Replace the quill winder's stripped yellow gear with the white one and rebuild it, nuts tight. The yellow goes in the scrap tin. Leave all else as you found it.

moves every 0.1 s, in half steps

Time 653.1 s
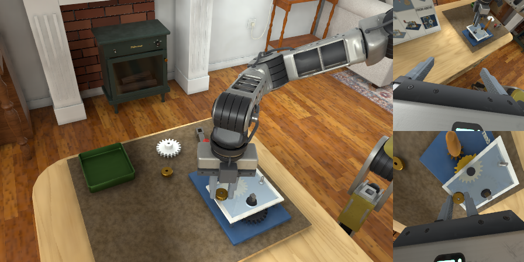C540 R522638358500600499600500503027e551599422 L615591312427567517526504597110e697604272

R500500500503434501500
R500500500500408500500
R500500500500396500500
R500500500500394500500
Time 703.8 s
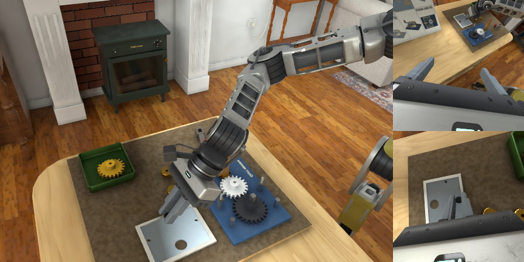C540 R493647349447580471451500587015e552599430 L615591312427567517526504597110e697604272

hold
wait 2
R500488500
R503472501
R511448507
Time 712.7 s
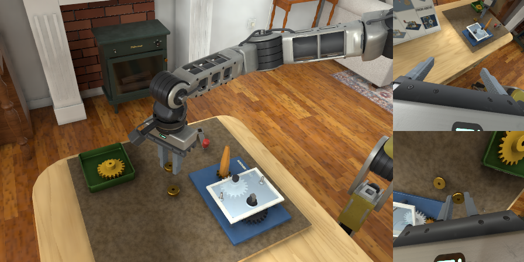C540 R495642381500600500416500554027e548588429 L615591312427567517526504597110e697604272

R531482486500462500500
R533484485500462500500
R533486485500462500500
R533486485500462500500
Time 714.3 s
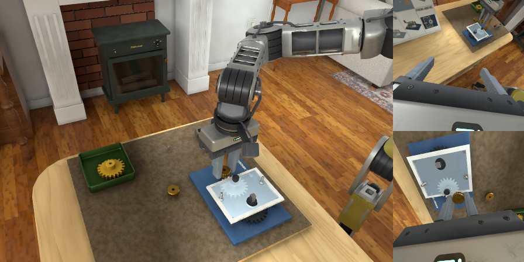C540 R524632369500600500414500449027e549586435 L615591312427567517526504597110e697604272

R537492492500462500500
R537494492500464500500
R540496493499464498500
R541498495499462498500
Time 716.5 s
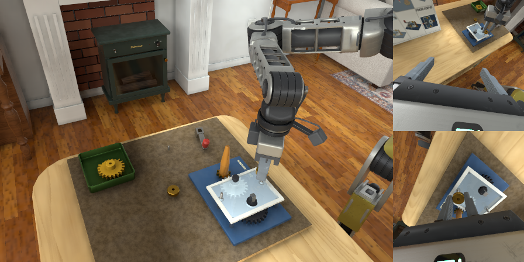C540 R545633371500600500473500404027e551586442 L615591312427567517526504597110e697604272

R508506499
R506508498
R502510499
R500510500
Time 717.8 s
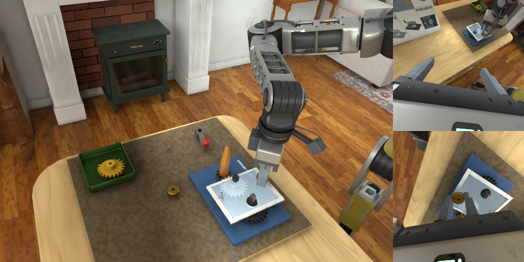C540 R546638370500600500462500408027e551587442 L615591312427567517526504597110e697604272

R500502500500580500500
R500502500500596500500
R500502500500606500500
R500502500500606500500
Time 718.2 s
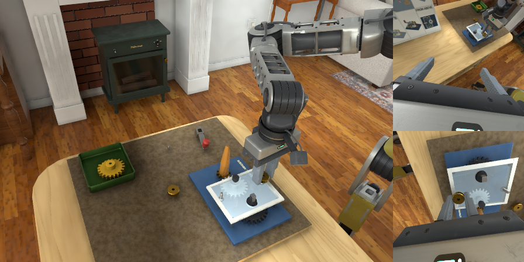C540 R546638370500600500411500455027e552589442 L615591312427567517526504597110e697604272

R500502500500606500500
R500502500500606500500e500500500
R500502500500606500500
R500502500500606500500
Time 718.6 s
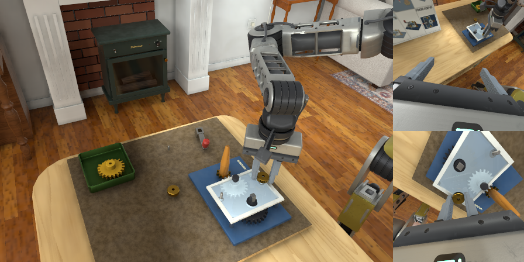C540 R546638370500600500405500532027e552589442 L615591312427567517526504597110e697604272

R500502500500606500500
R498502501500608500500
R498502501500606500500
R498502501500606500500
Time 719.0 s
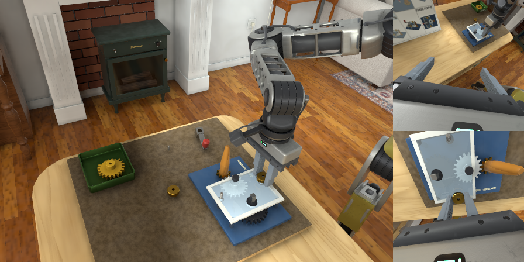C540 R546638370500600500455500590027e552591442 L615591312427567517526504597110e697604272

R498502501500606500500
R498502501500606500500
R498502501500606500500
R498502501500606500500
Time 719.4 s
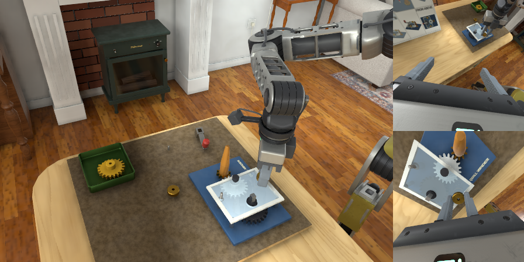C540 R546638370500600500532500595027e553593441 L615591312427567517526504597110e697604272

R498502501500608500500
R498502501500608500500
R498502501500606500500
R499502503500598500500e501502502
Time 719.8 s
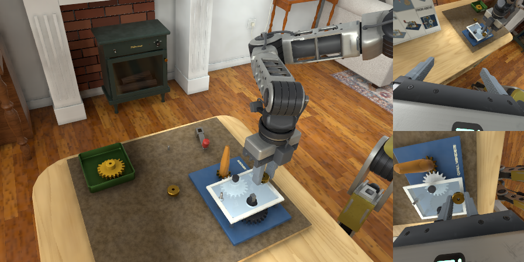C540 R546638370500600500590500544027e553595441 L615591312427567517526504597110e697604272

R499502503500562500500
R499502503500524500500
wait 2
R500500500500500500500
hold
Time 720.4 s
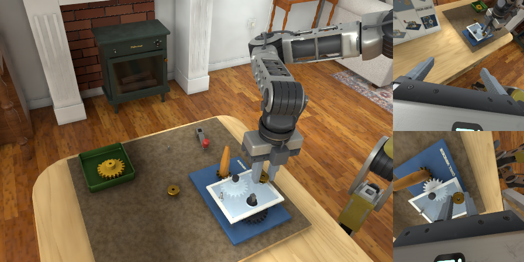C540 R546638370500600500597500526027e553595441 L615591312427567517526504597110e697604272

hold
hold
R501502502500482500510
R501502502500462500500
R501502502500434500500
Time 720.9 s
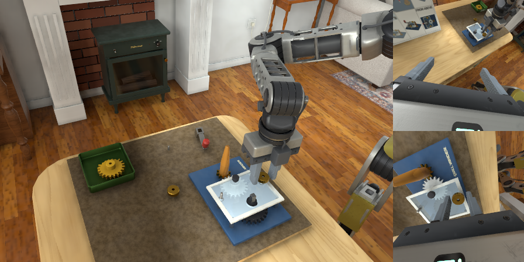C540 R546638370500600500594500534037e553595441 L615591312427567517526504597110e697604272

R500500500500408500500
R500500500500396500500
R498500501498394501500
R500500500500392500500
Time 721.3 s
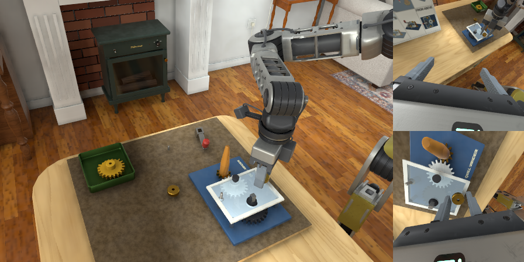C540 R546638371500600500543500590037e553593442 L615591312427567517526504597110e697604272

R500500500500392500500
R499498498500394500500
R500500500500394500500
R500500500500392500500
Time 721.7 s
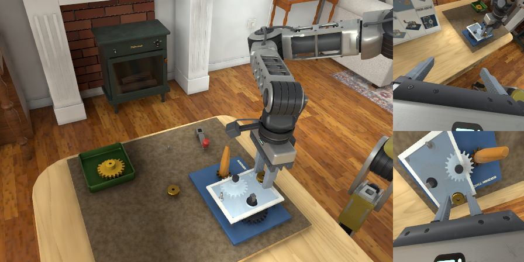C540 R546638371500600500466500594037e552591442 L615591312427567517526504597110e697604272

R500500500498392501500
R500500500498394501500
R500500500500394500500
R500500500500392500500
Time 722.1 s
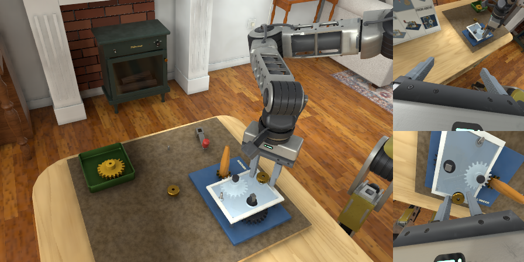C540 R546638371500600500413500550037e552590442 L615591312427567517526504597110e697604272

R500500500500392500500
R500498500500394500500
R500498500500394500500
R500500500500392500500
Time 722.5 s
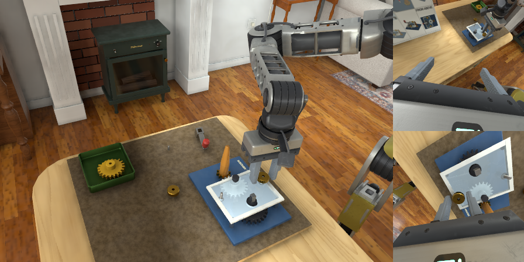C540 R546638371500600500407500464037e552589442 L615591312427567517526504597110e697604272

R500500500500392500500
R500500500500394500500
R500500500500394500500
R500500500500392500500
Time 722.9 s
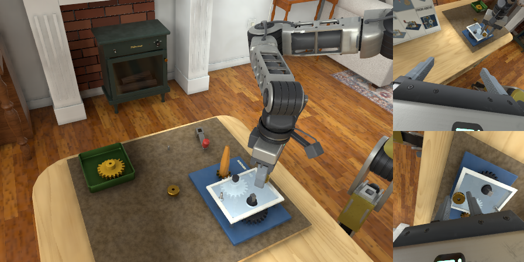C540 R546638371500600500461500408037e551588442 L615591312427567517526504597110e697604272

R500500500500392500500
R500500500500394500500
R500500500500394500500
R500500500500394500500
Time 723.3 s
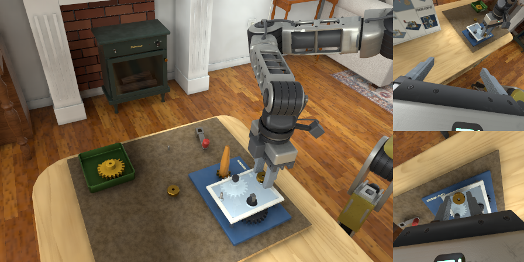C540 R546638371500600500529500404037e551587442 L615591312427567517526504597110e697604272

R500500500500392500500
R500500500500392500500
R500500500500400500500
R500500500500438500500e498492501
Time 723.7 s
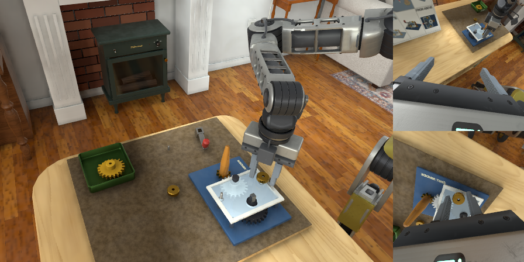C540 R546638370500600500592500462037e551586442 L615591312427567517526504597110e697604272

R500500500500478500500
hold
hold
hold
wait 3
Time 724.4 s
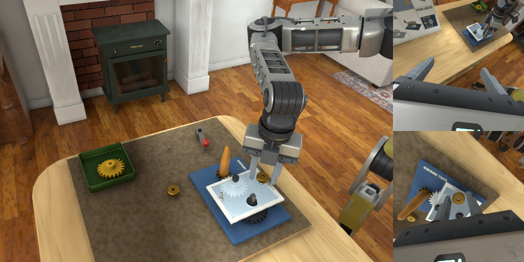C540 R546638370500600500596500471037e551585442 L615591312427567517526504597110e697604272

R500500500500514500463
R499500498500534500500
R499500498500566500500
R499500498500592500500
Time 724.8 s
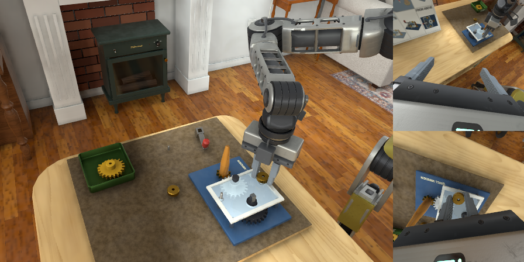C540 R546638370500600500579500439027e551586442 L615591312427567517526504597110e697604272

R499500498500604500500
R497500499500608500500
R497500499500608500500
R497500499500606500500
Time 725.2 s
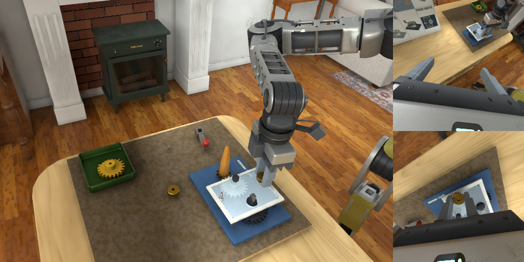C540 R547638370500600500513500401027e551587442 L615591312427567517526504597110e697604272

R497500499500606500500
R497500499500608500500
R497500499500608500500
R497500499500608500500
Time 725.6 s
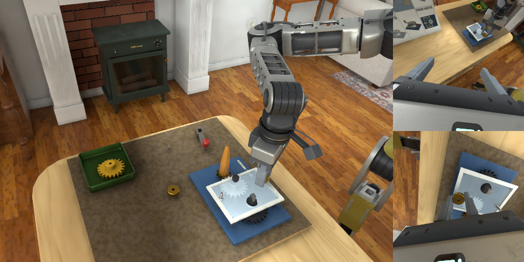C540 R547638370500600500438500422027e551588442 L615591312427567517526504597110e697604272

R497500499500606500500e500500500
R497500499500606500500
R496500501500608500500
R496500501500608500500
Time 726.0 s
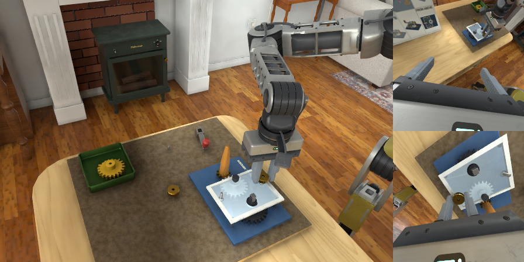C540 R546638370500600500402500480027e552589442 L615591312427567517526504597110e697604272

R496500501500608500500
R498500501500608500500
R498500501500606500500
R498500501500606500500
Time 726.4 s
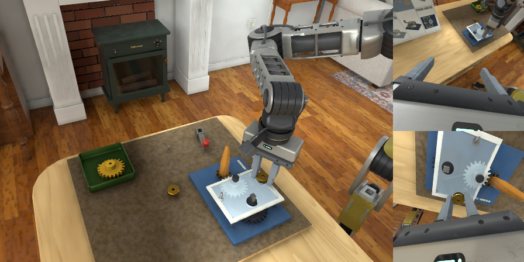C540 R546638370500600500423500563027e552591442 L615591312427567517526504597110e697604272

R498500501500608500500
R498500501500608500500
R498500501500606500500
R498500501500606500500
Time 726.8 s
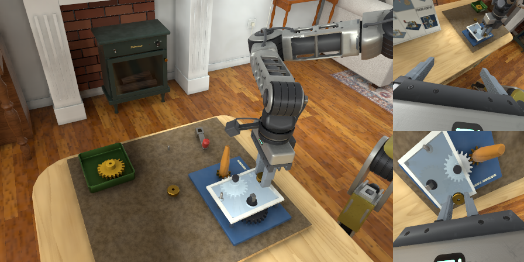C540 R546638370500600500491500600027e552592441 L615591312427567517526504597110e697604272

R498500501500608500500e501500502
R498500501500608500500
R500500500500606500500
R500502500500606500500
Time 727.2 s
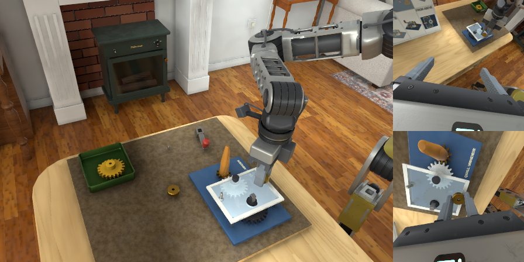C540 R546638370500600500557500582027e553593441 L615591312427567517526504597110e697604272

R500502500500608500500
R500502500500600500500
R500502500500562500500
R500500500500522500500
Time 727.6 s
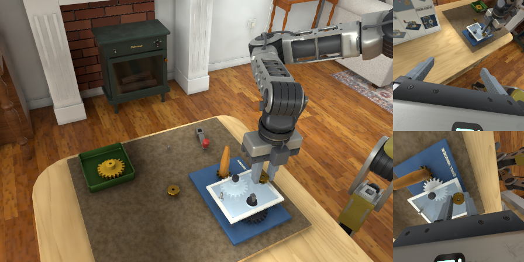C540 R546638370500600500596500528027e553595441 L615591312427567517526504597110e697604272

hold
hold
R500500500498486501510
R500500500498466501509
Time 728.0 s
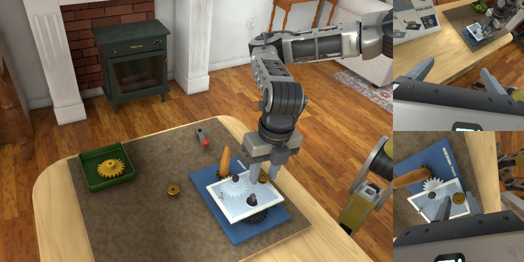C540 R546638370500600500594500535037e553595441 L615591312427567517526504597110e697604272

R500502500500434500500
R500500500500408500500
R500500500500396500500
R500500500500394500500
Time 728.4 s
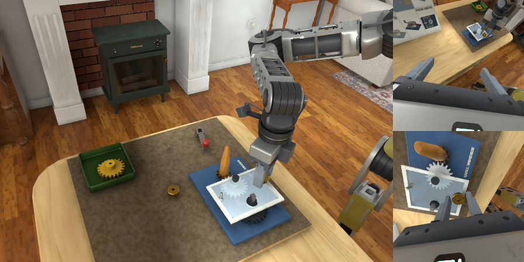C540 R546638370500600500559500580036e553593442 L615591312427567517526504597110e697604272

R498500501500394500500
R500500500500392500500
R500500500500392500500
R500500500500394500500
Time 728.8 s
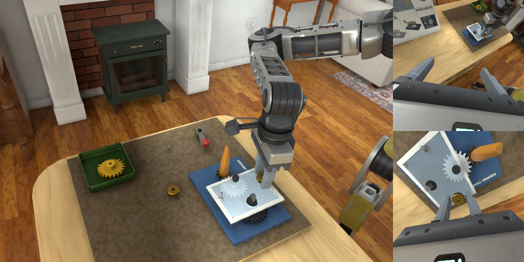C540 R546638371500600500474500597036e552592442 L615591312427567517526504597110e697604272

R500500500500394500500
R500500500498394501500
R500500500498394501500
R500500500500394500500
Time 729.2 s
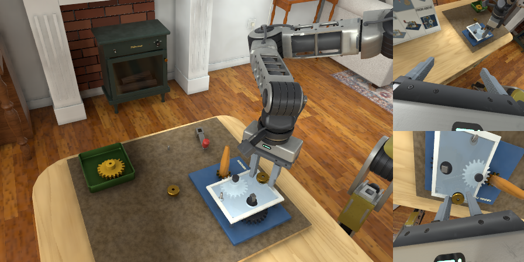C540 R546638371500600500413500550036e552591442 L615591312427567517526504597110e697604272

R500500500501392502500
R500500500500392500500
R500500500500394500500
R500500500500394500500
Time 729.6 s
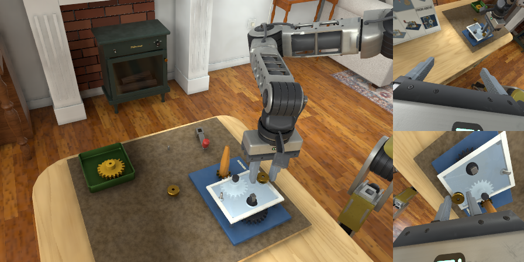C540 R546638370500600500404500473036e552589442 L615591312427567517526504597110e697604272

R500500500500394500500
R500500500500394500500
R500500500500394500500
R500500500500392500500
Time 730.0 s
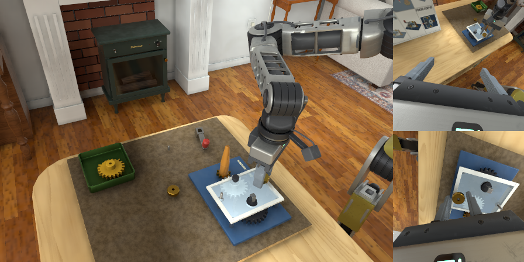C540 R546638370500600500452500412036e551588442 L615591312427567517526504597110e697604272

R500500500500392500500
R500500500500394500500
R500500500500394500500
R500500500500394500500
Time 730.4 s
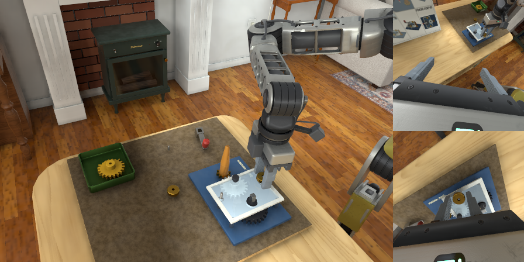C540 R546638371500600500529500404036e551587442 L615591312427567517526504597110e697604272

R500500500500394500500
R500500500500394500500
R500500500500394500500
R500500500500400500500
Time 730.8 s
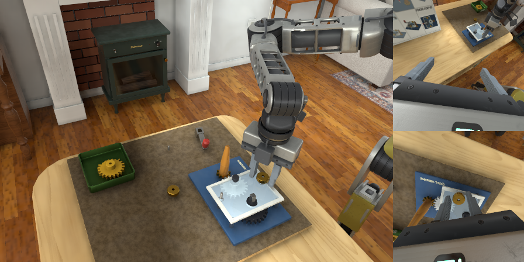C540 R546638370500600500588500453036e551586442 L615591312427567517526504597110e697604272

R500500500500436500500
hold
hold
hold
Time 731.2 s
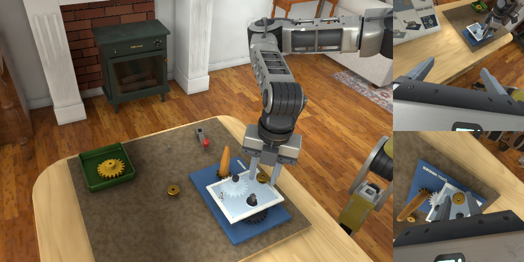C540 R546638370500600500595500470036e551586442 L615591312427567517526504597110e697604272

R500500500500516500464
R500500500500536500500e498494501
R500500500500566500500
R498500501500592500500
